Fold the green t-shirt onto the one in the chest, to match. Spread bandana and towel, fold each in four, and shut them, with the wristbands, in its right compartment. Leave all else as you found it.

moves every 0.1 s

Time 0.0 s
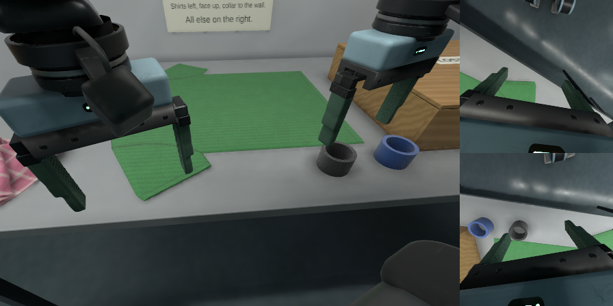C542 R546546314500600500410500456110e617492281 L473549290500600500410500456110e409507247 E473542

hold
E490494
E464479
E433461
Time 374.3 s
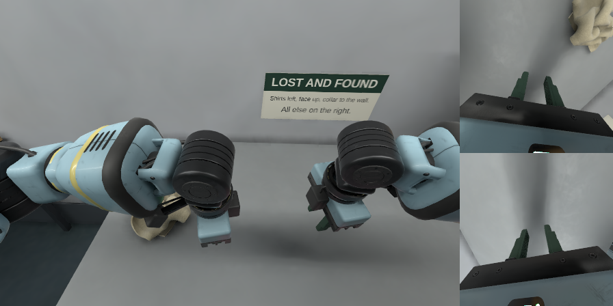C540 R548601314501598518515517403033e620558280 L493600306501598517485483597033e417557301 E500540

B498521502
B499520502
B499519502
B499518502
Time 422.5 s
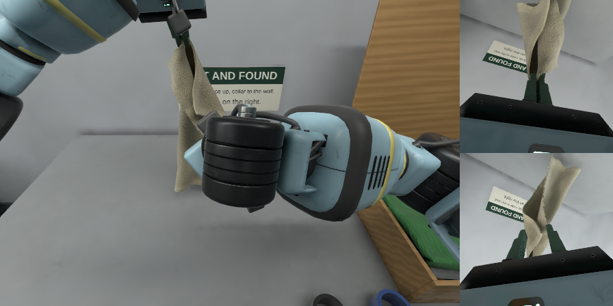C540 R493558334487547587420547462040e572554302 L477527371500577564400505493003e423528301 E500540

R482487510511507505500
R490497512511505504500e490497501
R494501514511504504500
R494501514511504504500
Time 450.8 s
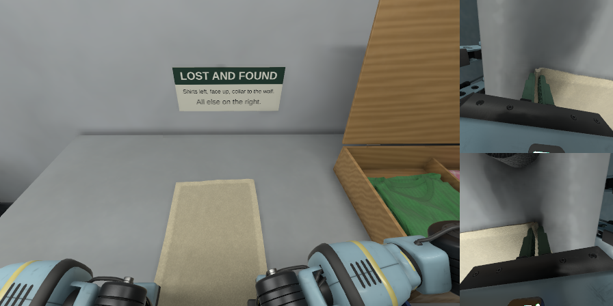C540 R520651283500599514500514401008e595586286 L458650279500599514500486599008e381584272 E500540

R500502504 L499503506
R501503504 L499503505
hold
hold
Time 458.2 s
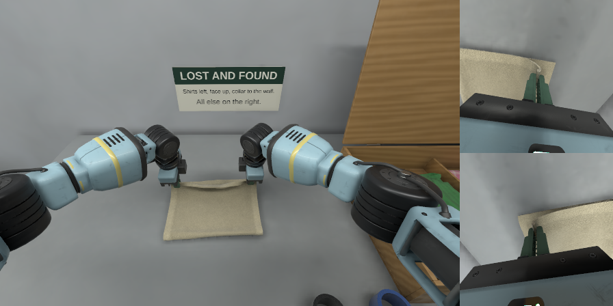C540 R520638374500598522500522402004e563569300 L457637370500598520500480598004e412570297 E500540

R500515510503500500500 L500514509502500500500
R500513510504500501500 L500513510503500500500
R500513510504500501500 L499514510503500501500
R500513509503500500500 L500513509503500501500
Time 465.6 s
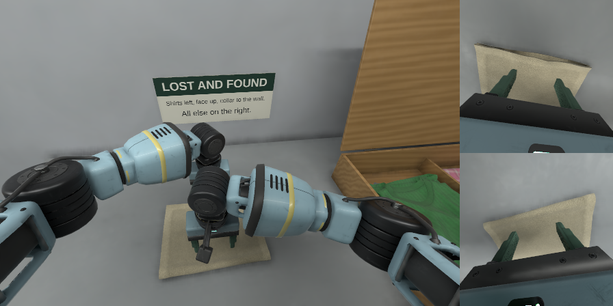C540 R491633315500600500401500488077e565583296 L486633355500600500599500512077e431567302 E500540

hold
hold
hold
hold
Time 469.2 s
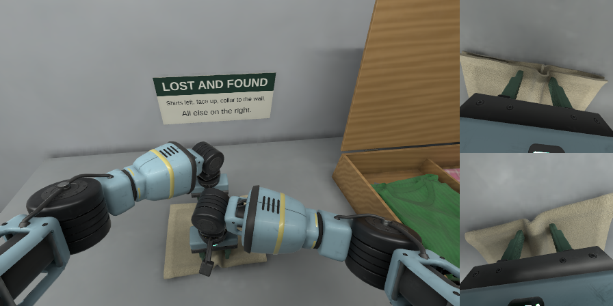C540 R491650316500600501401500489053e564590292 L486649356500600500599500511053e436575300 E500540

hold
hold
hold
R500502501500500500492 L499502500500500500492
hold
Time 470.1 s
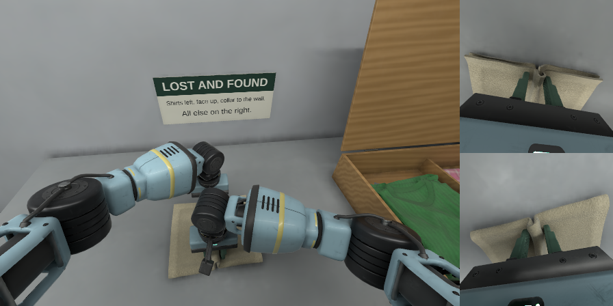C540 R491650316500600500401500489030e564590292 L486649356500600500599500511030e436575300 E500540

L500502499500500500500
hold
R500502500500500500491 L500502500500500500492
hold
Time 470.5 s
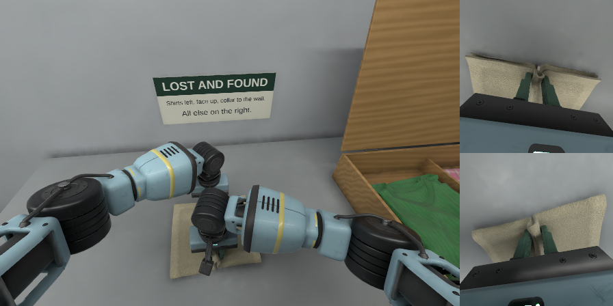C540 R491650316500600500401500489022e564590292 L486649356500600500599500511022e436575300 E500540

hold
hold
R500502500500500500492 L499502500500500500492
hold
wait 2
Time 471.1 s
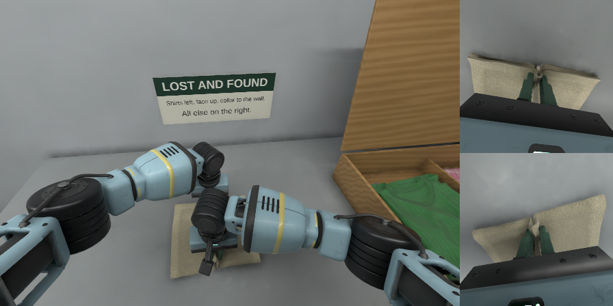C540 R491650316500600500401500489015e564590292 L486649356500600501599500511015e436575300 E500540

R501502500500500500493 L499502500499499500493
hold
R500502500 L499502499500500500500
hold
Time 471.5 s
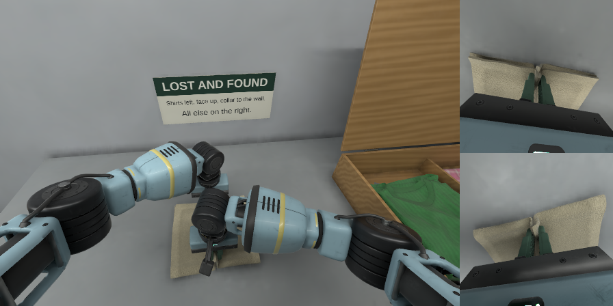C540 R491650316500600501401500489011e564590292 L486649356500600500599500511009e436575300 E500540

R500502500499500500495 L499502500500500500495
L499502500500500500495
R500502500500500500495
R500502500500500500495
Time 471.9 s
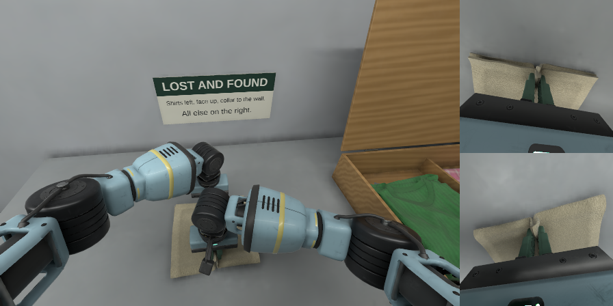C540 R491650316500600500401500489009e564590292 L486649356500600501599500511008e435575300 E500540

R500502500500500500495
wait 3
R500495500 L500495500
R500489500 L500489500
R500486500 L499487500
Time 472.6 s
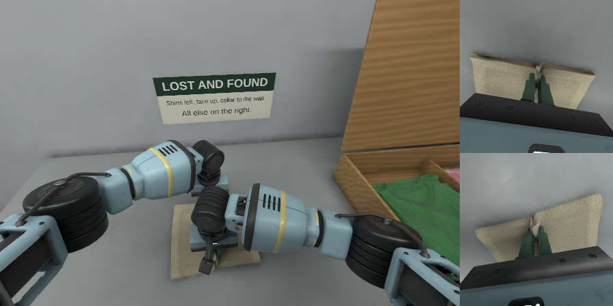C540 R491648315500600500401500489009e564589292 L486646355500600501599500511008e434573300 E500540

R501485500e502491505 L499486500
R501481500 L500481500
R501477499 L501476500
R500474499 L501475500e495484504
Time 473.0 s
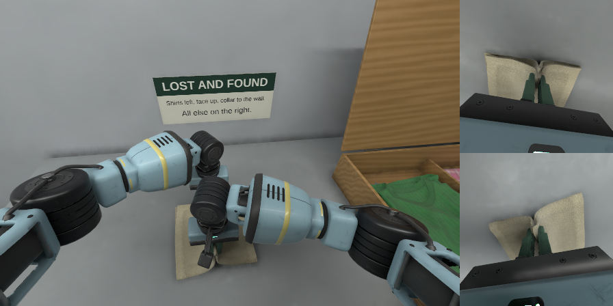C540 R491639315500600500401500489009e565585294 L486638355500600501599500511008e432570301 E500540

R501474499 L501474500
R501474499 L501474499
R501475499 L501475499
R500475500 L500474500
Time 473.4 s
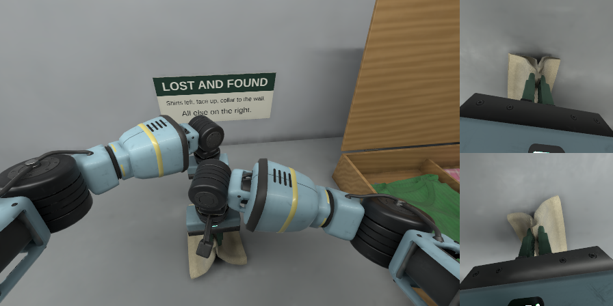C540 R492629315500600500401500489009e566581296 L486628355500600501599500511008e430563302 E500540

R500474500e500485506 L500475500
R501475499e501479508 L501474500
R501476499e502477508 L501476499
R501486499e501485505 L500485499
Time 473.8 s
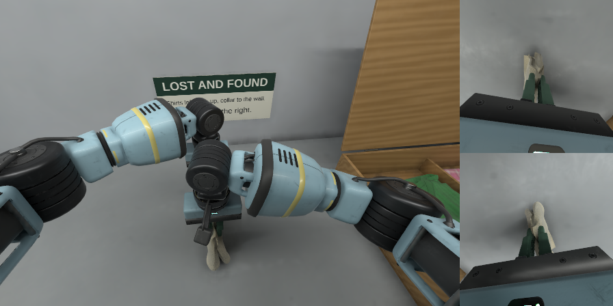C540 R492617315500600500401500489009e566573299 L486615355500600501599500511008e428558303 E500540

L500496500
R500500500
R500500500500499500500
R500500500
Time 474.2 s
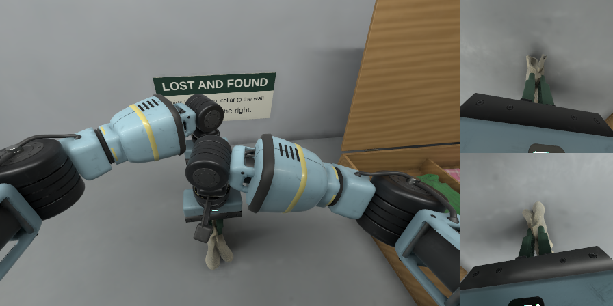C540 R492615315500600500401500489009e566571299 L486614355500600500599500511008e428557303 E500540

hold
hold
hold
hold
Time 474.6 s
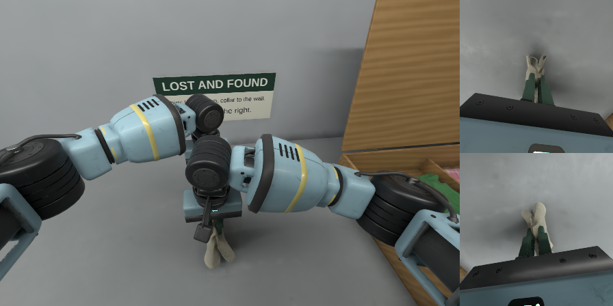C540 R492615315500600500401500489009e566571300 L486614355500600500599500511008e428557303 E500540

hold
hold
hold
hold
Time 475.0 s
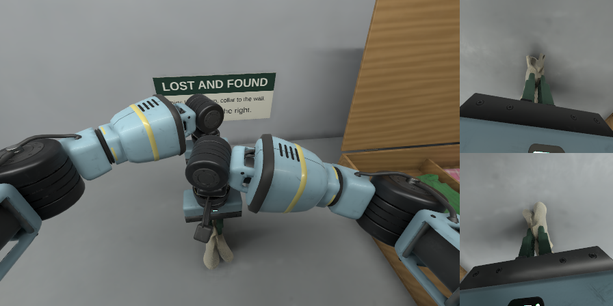C540 R492616315500600500401500489009e566571300 L486614355500600500599500511008e428557303 E500540

hold
hold
hold
hold
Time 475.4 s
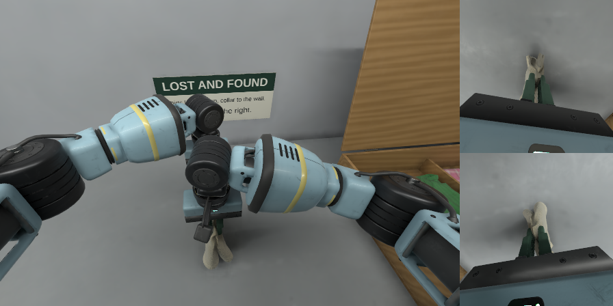C540 R492616315500600500401500489009e566571300 L486614355500600500599500511008e428557303 E500540

hold
hold
hold
hold
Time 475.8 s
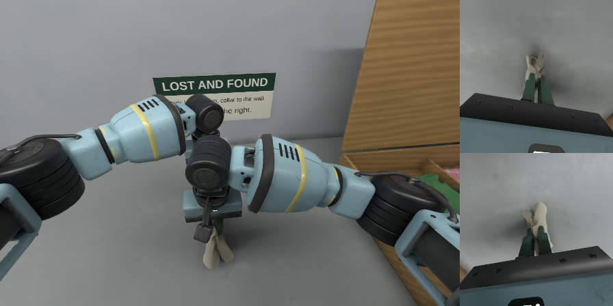C540 R492616315500600500401500489009e566571300 L486614355500600500599500511008e428557303 E500540

hold
hold
hold
hold
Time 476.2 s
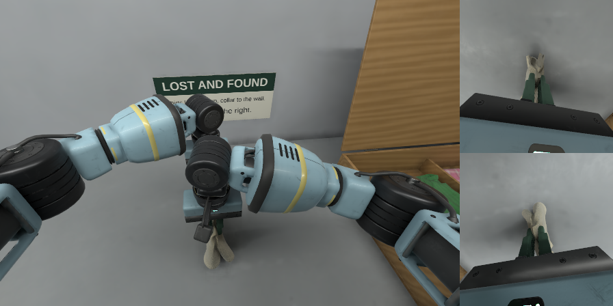C540 R492616315500600500401500489009e566571300 L486614355500600500599500511008e428557303 E500540

hold
hold
hold
hold
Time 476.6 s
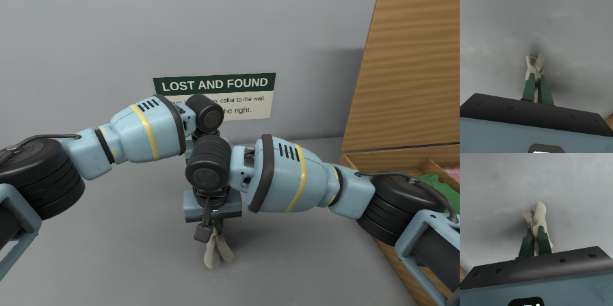C540 R492616315500600500401500489009e566571300 L486614355500600500599500511008e428557303 E500540

hold
hold
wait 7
R507494499500494499500 L500494496500494499500
R514489498501488498500e512486503 L500489492500488498500
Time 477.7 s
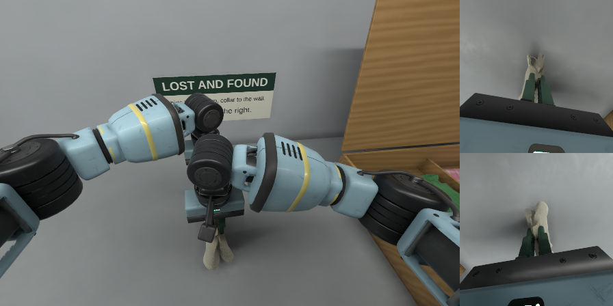C540 R494614315501600500401501483009e567571300 L486613354501600500599499517008e428557303 E500540

R517487498501487498500e516478504 L500486491501486498500
R517487497500486498500e515481503 L500487491501486498500
R517487498500485498500 L501487491500486498500
R517488498501486498500 L500487491500485498500
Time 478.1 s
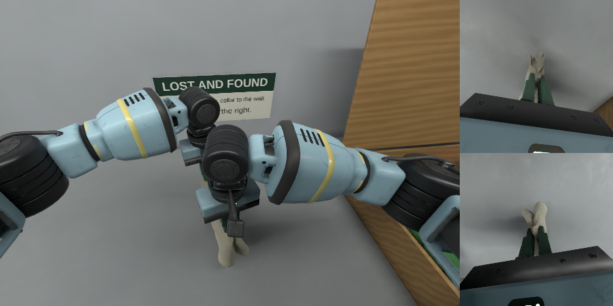C540 R501608314503600502407503463009e574563301 L486607350504600502593496537008e423556303 E500540

R517487498501486497500e514483501 L500487491500486498500
R517487498500486497500e514477501 L500487491500486498500
R516487498500486498500e514481499 L501487491501486498500
R517488498501486498500e515487498 L501487491501486499500
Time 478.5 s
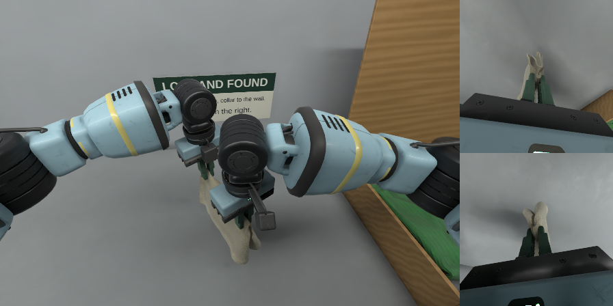C540 R508603313505600503415506447009e580556301 L486602347506600504584493553007e419554302 E500540

R519488497501485498500 L504488487500485499500
R520489496501485498500 L507489482500485499500
R521488496501485499500 L509488480501485499500e497492500
R522489496501485499500 L509489480501485499500
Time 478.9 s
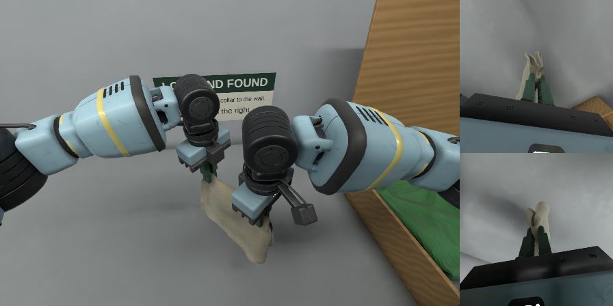C540 R518597311506600506431509428009e589552299 L489596338506600507569491572007e417552302 E500540

R522489496501485498500e521485493 L509489480501485499500
R521489497501485498500e522479492 L509488481501485499500
R521488497501485499500e522484490 L509488481501485499500
R521489496501485499500e522491489 L510489480501485499500
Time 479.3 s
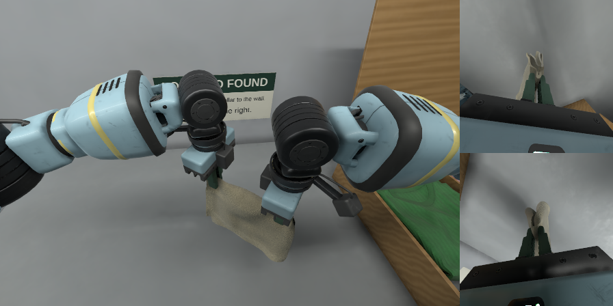C540 R527592309505599510449511415009e598546295 L493591329506599510551489585007e417549302 E500540

R521489496501484499500 L510489480501485499500
R521490496501485498500 L509489480500485500500
R518491499501486499500 L510491482500485500500
R514493502500486499500 L511493483500486500500
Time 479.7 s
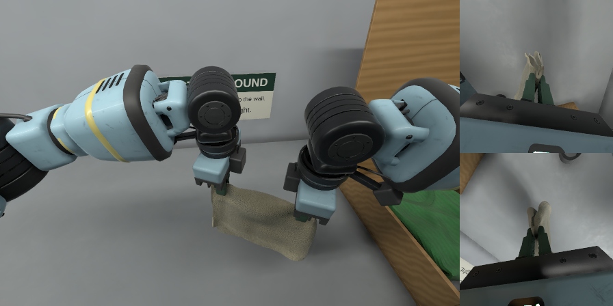C540 R535588309504599512469513406009e607544290 L498587321504599512531488594007e420547303 E500540

R512494503500486499500 L511494484500486500500
R512494503501486500500 L511494484500486500500
R512494502501486500500 L511494484501486500500e510488502
R513495502500486500500 L511494483501486500500e510481501
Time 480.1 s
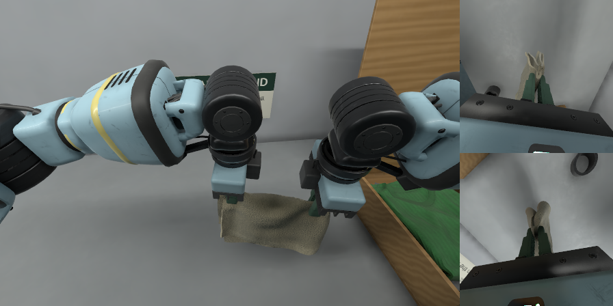C540 R541585309502599513489513402009e613543286 L502584314501599513511487599007e425544303 E500540

R513494502500485500500 L510494483500486500500e511485500
R512494502501485500500 L511494484500486499500e512491500
R512495502501486499500 L511495484500486499500e513493501
R512495502500487499500 L510495485500487500500e513489500
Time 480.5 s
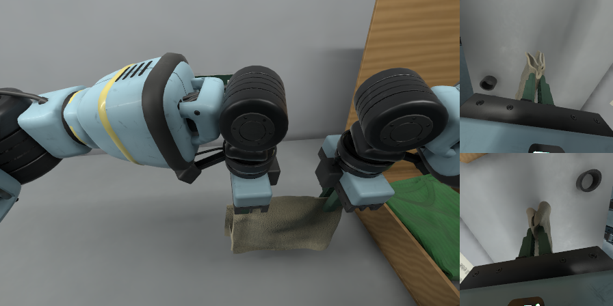C540 R546583310499599514510514401009e618543281 L507582306499599513491487599007e430539303 E500540

R507496501500492500500 L506497491500491500500e508490499
L502498497
hold
R499500501
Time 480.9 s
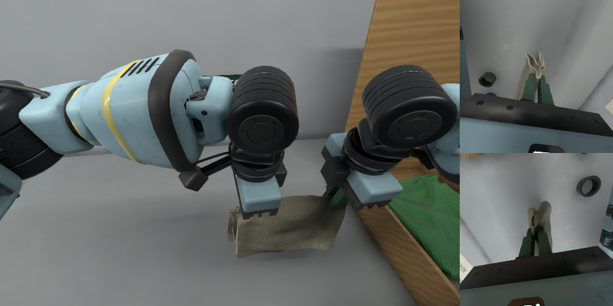C540 R547583311498599514514514402009e620543280 L508581305498599513486487598007e432536303 E500540

hold
hold
hold
hold
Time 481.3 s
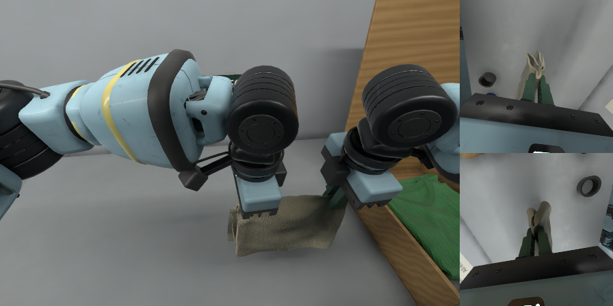C540 R547583311498599514513514402009e620543280 L508581305498599513486487598007e432536304 E500540

hold
hold
B500499500
B500497500
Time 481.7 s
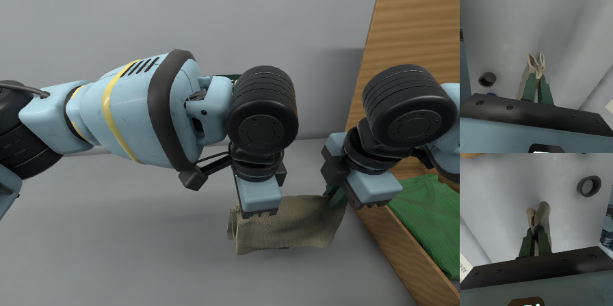C540 R547583311498599514513514402009e620543280 L508581305498599513486487598007e432536304 E500540

B500495500
R501500500500499500500 B501493500
B501491500
B501489500
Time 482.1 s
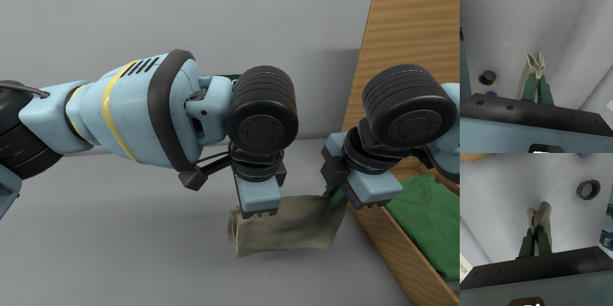C540 R547583311498599514514514402009e619543280 L508581305498599513486487598007e431536303 E500540

B501487500
B501486499
B501485499
B502483500
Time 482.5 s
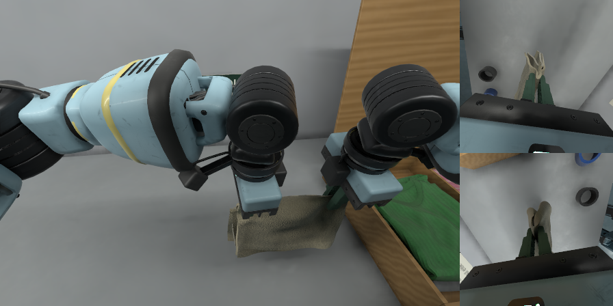C540 R547583311498599514514514402009e619543280 L508581305498599513486487598007e431537303 E500540

B502481500
B502479500
B502478500
B502476499
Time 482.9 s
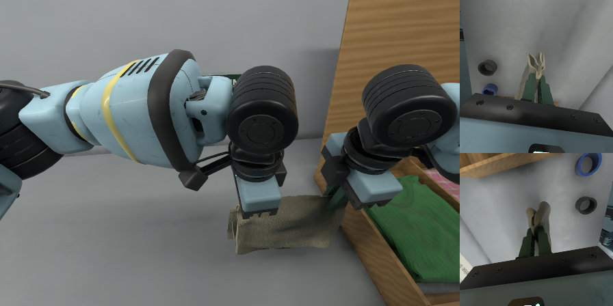C540 R547583311498599514514514402009e619543280 L508581305498599513486487598007e430537303 E500540

B502475499
B502473500
B503472500
B503471499
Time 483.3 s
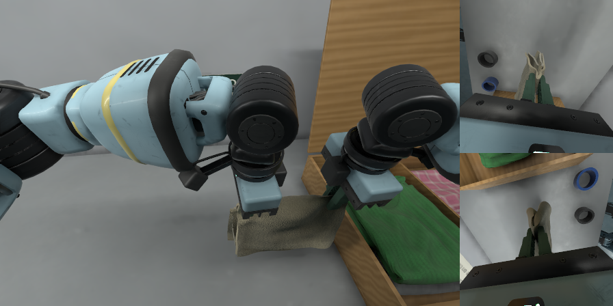C540 R547583311498599514514514402009e620543280 L508581305498599513486487598007e432537304 E500540

B503470499
B502468499
B503467499
B503466500
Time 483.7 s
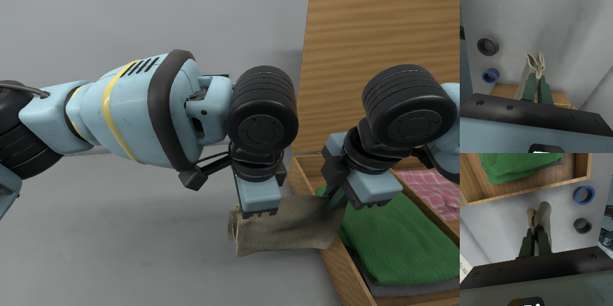C540 R547583311498599514514514402009e618543280 L508581305498599513486487598007e430537304 E500540

B503465500
B503464499
B503464499
B503463499
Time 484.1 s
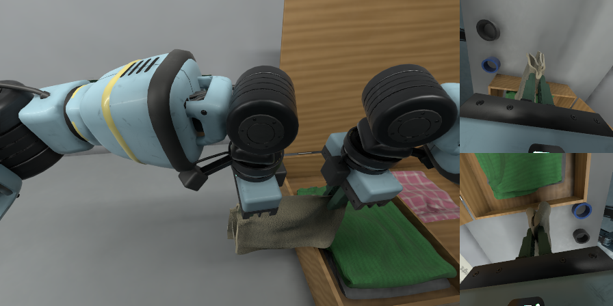C540 R547583311498599514514514402009e618543280 L508581305498599513486487598007e430536303 E500540

B504462499
B504461499
B504461500
B503461500
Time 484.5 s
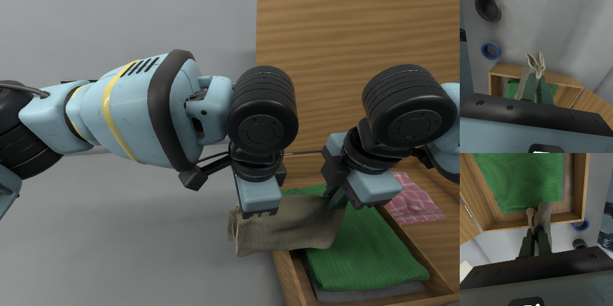C540 R547583311498599514514514402009e618543280 L508581305498599513486487598007e429536303 E500540

B503460499
B503460499
B504460499
B504460499
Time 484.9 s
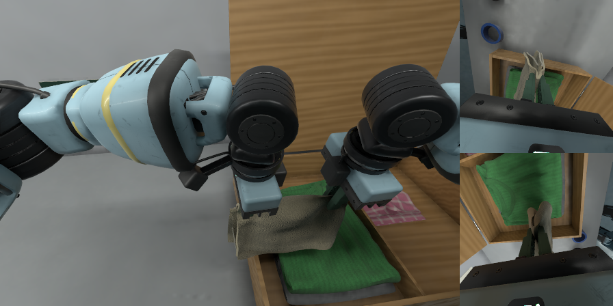C540 R547583311498599514514514402009e620543280 L508581305498599513486487598007e432536304 E500540

B504459499
B504459500
B503460500
B503460499
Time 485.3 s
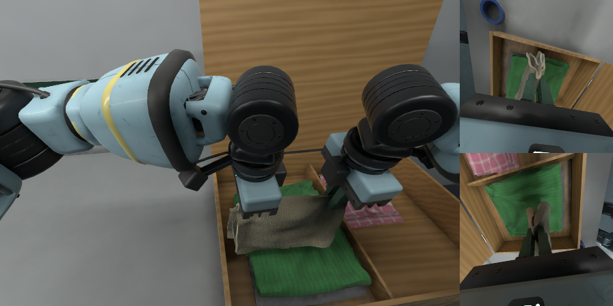C540 R547583311498599514514514402009e617543280 L508581305498599513486487598007e429536303 E500540

B503460499
B504461499
B504462499
B504462499
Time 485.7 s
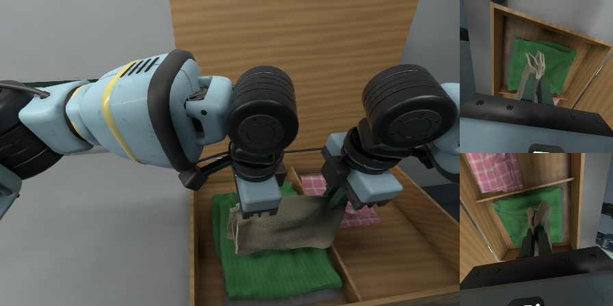C540 R547583311498599514514514402009e618543280 L508581305498599513486487598007e429536303 E500540

B503462499
B503463499
B503464500
B503464500
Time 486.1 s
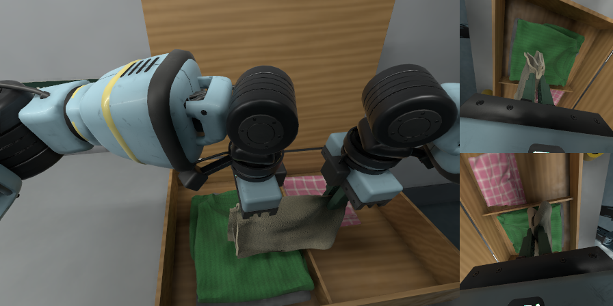C540 R547583311498599514514514402009e618543280 L508581305498599513486487598007e430536303 E500540

B503465499
B503467499
B503468499
B503469500
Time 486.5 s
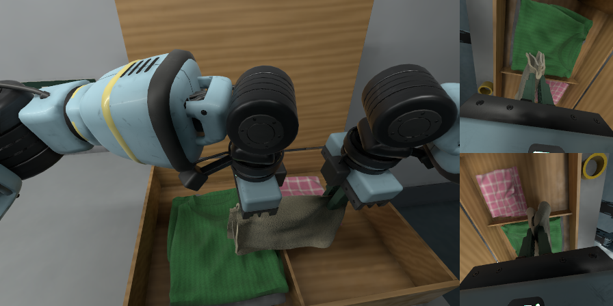C540 R547583311498599514514514402009e620543280 L508581305498599513486487598007e432536304 E500540

B503470500
B503472499
B502473499
B502474500
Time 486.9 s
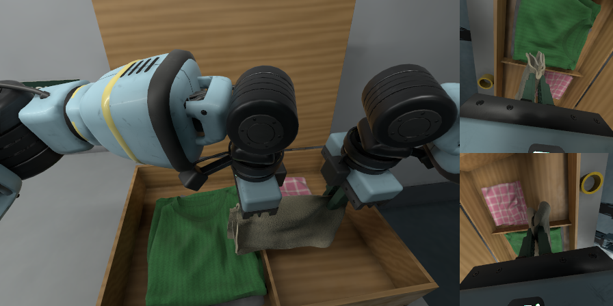C540 R547583311498599514514514402009e620543280 L508581305498599513486487598007e432536303 E500540

B502475500
B502477499
B502479499
B502481500
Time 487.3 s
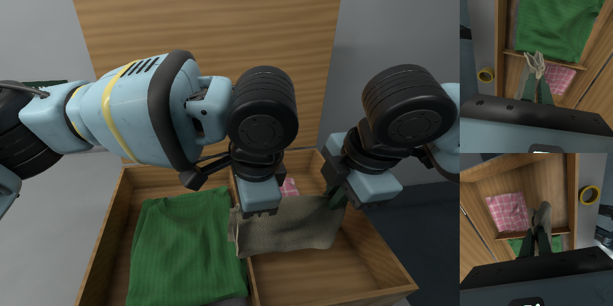C540 R547583311498599514514514402009e619543280 L508581305498599513486487598007e430536303 E500540

B502482500
B501483500
B501485500
B501487500
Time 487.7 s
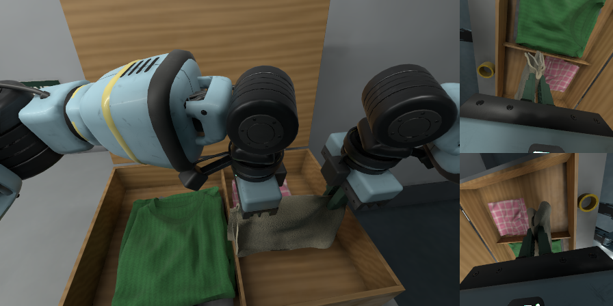C540 R547583311498599514514514402009e619543280 L508581305498599513486487598007e431537303 E500540

B501489499
B501491499
B501492500
B501494500
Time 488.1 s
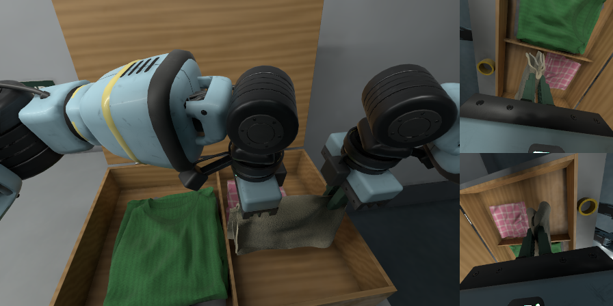C540 R547583311498599514514514402009e620543280 L508581305498599513486487598007e432536303 E500540

B500496500
hold
hold
hold
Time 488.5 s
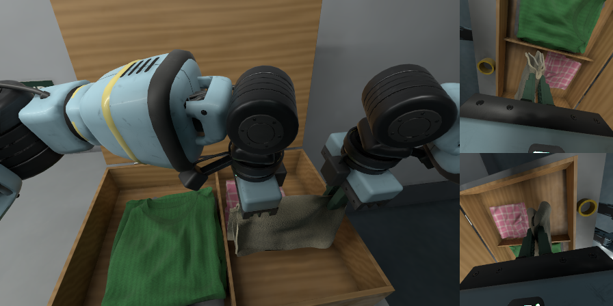C540 R547583311498599514514514402009e620543280 L508581305498599513486487598007e432536304 E500540

hold
hold
hold
hold
R503510495495500498500 L503511495495500498500
